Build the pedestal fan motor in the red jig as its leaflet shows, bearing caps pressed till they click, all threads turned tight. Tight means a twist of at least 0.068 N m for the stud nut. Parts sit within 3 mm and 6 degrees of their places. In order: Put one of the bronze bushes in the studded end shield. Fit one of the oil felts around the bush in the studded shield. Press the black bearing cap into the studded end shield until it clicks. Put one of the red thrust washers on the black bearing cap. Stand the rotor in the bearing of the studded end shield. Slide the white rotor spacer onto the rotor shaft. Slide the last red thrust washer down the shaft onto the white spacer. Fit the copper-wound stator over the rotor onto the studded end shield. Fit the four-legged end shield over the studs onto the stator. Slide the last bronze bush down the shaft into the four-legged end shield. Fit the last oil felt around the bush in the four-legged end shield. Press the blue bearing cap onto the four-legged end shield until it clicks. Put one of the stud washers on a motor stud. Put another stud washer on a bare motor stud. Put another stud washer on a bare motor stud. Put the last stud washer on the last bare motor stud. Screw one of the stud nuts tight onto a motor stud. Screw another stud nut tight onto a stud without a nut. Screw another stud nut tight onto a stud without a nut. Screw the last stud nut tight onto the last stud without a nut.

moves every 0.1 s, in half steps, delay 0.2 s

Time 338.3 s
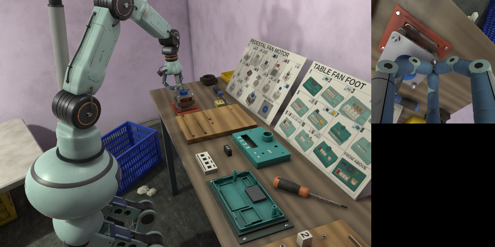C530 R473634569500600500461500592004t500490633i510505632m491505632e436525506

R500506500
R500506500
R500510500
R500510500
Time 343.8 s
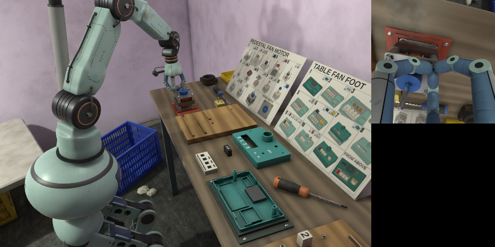C530 R473636569500600500514500599004t500490632i511505632m492504632e436525507

R500502504500456500500t500497500i502501500m498502500
R500502502500412500500t500498500
R500502500500392500500m498501500
R500500500500398500500i495499500m503498501
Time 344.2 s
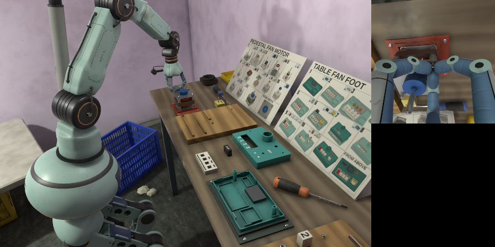C530 R473636569500600500524500597006t500488632i511505632m492505632e436526507

R500500500500440500500i495499500
R500500500500488500500i499501500
R502500500500546500500i499500499m500499499
R502502500500590500500t500503499i496498497m503498497
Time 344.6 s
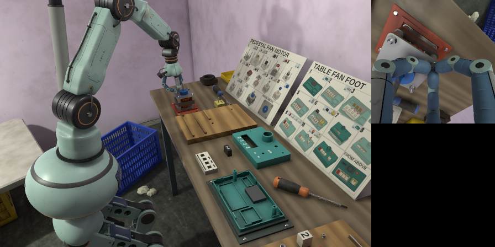C530 R473636570501600501459500591007t500487632i511506633m492505633e436525507

R500502500500608500500t500504498i494497496m504497496
R500500500500602500500t500503498m504498497
R500500500500560500500t500502499i496498498m502499498
R500502500500508500500t500500499i499500499m498501499
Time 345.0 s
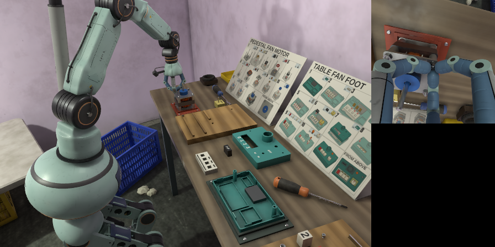C530 R473636570501600500523499597006t500488632i510505633m493505632e436526507

R500502500500454500500t500499500i502502500m495502500
R500500500500410500500m495502501
R500500500500392502500t500499501
R500500500500398500500t500504501i496498501m503498501
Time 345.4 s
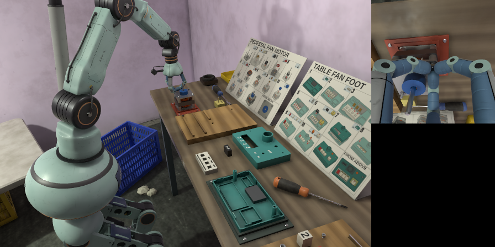C530 R473636570501600500516500599008t500487632i510506632m491506632e436526507

R500500500500440500500i496498500
R500500500500490500500t500505500i501500500m504498500
R502502500500546500500t500500499i501500499m505497499
R500502500500590500500t500502498i498498498m501499499
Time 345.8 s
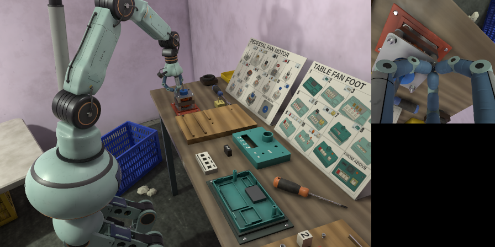C530 R473636569500600501459500591006t500489634i510507634m492505633e436526507

R500502502500610500500t500504496i493496496m504497496
R498502500500604500500t500504497i494497497m503498497
R500502502500560500500t500502499i499499499m502500499
R500502502500508500500t500499500i503501500m500502500
